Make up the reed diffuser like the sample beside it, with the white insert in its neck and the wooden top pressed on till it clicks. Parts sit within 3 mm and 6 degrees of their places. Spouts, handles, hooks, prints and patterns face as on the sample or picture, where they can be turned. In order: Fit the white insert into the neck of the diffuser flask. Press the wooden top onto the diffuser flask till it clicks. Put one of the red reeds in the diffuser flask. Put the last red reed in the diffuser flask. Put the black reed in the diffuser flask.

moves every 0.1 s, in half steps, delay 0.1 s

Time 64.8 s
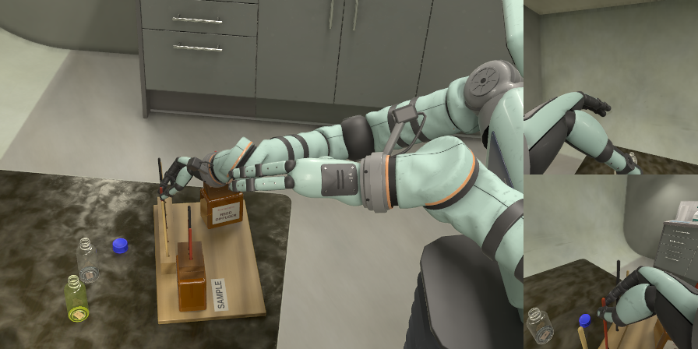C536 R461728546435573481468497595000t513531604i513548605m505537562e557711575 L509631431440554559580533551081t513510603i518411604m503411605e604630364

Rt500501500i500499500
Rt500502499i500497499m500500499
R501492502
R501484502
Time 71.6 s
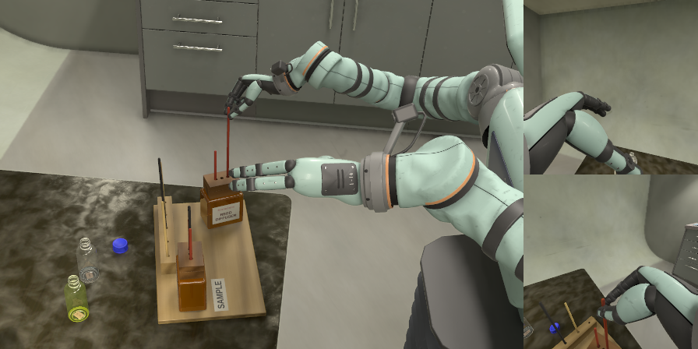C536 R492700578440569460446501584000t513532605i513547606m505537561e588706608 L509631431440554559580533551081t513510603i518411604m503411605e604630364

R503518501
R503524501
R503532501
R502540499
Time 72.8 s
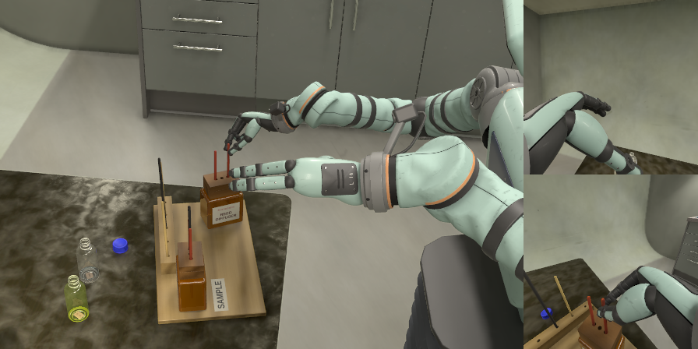C536 R492723578440569460446501584000t513532605i513547606m505537561e596717604 L509631431440554559580533551081t513510603i518411604m503411605e604630364

R503506501
R500502500
hold
hold
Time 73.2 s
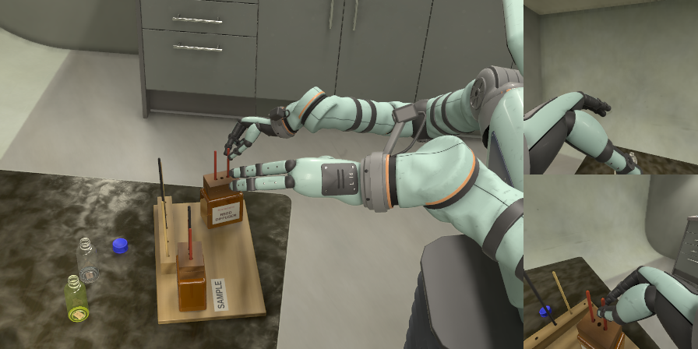C536 R492725578440569460446501584000t513532605i513547606m505537561e597717603 L509631431440554559580533551081t513510603i518411604m503411605e604630364

hold
Rt500501500i500499500
Rt500501500i500499500
R503496501t500499500i500501500
Rt500498500i500502500
Rt500497500i500503500
Rt500496500i499504500
Rt500493500i499506500
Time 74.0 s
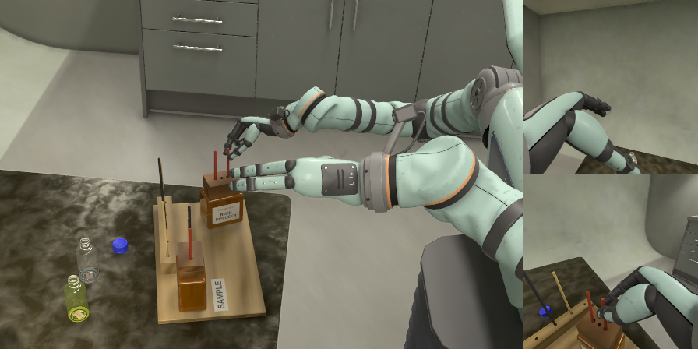C536 R492725578440569460446501584001t513529605i513550606m505537561e597717603 L509631431440554559580533551081t513510603i518411604m503411605e604630364

Rm500500501
Rt500497499
hold
hold
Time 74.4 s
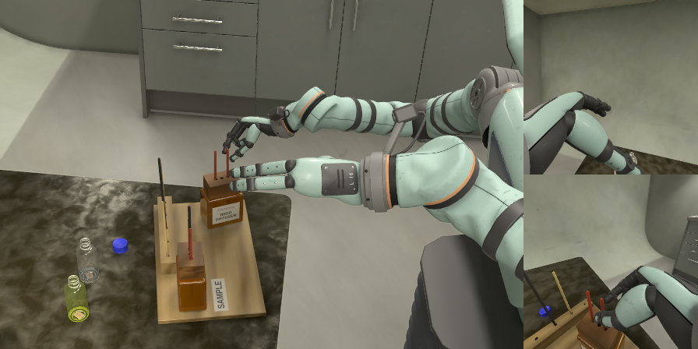C536 R492725578440569460446501584009t513524605i513554606m505537562e597717603 L509631431440554559580533551081t513510603i518411604m503411605e604630364

hold
R506494501
R511488505e506490513
R513480508
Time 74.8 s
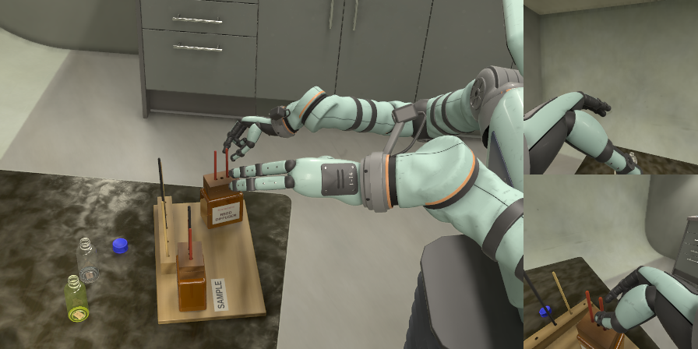C536 R493724578440569460446501584009t513524604i512555606m505537562e598717604 L509631431440554559580533551081t513510603i518411604m503411605e604630364

R513474508
R504466502500498500500
R484460491
R463456477502496499500
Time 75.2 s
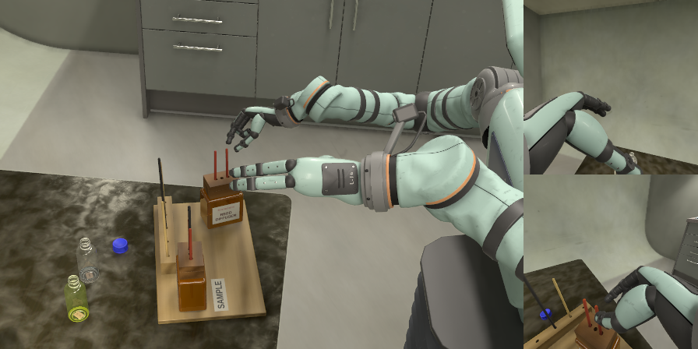C536 R493718578440569460445501583009t513524604i512555606m505537562e595714606 L509631431440554559580533551081t513510603i518411604m503411605e604630364

R442456464503494498500
R429460456504494499500
R422466449504494499500
R422478446504492499500
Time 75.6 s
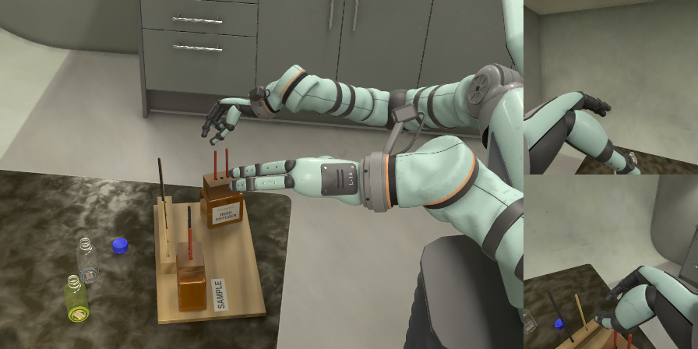C536 R477710569443571459441500581009t513524604i512555606m505537562e577710599 L509631431440554559580533551081t513510603i518411604m503411605e604630364

R427494450504494499500
R440510458502496499500
R457520469
R470524477501498502500
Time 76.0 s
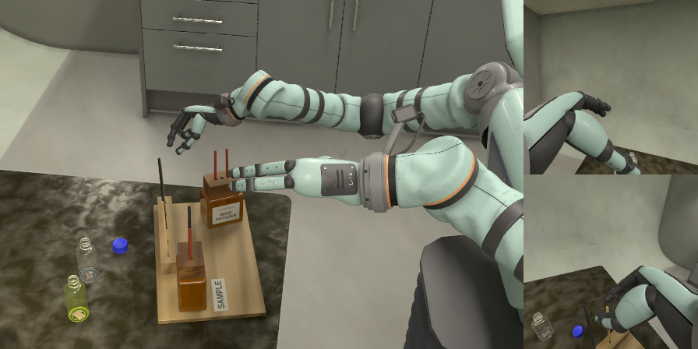C536 R464712560446573458438499579009t513524604i512555606m505537562e565709590 L509631431440554559580533551081t513510603i518411604m503411605e604630364

R479522483e486498483
R485518488
R492516491
R496510493
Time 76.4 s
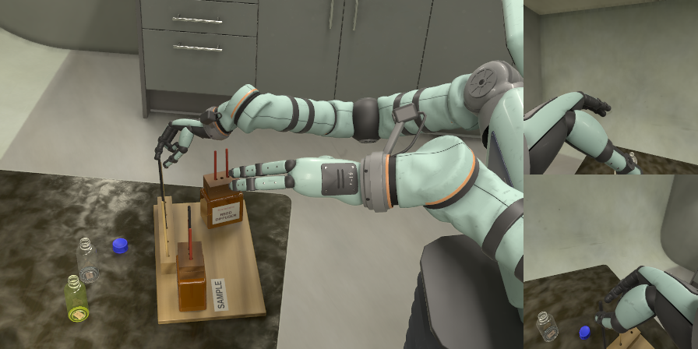C536 R460716557446573458438498578009t513524604i512555606m505537562e563708587 L509631431440554559580533551081t513510603i518411604m503411605e604630364

hold
hold
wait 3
R502498503
hold
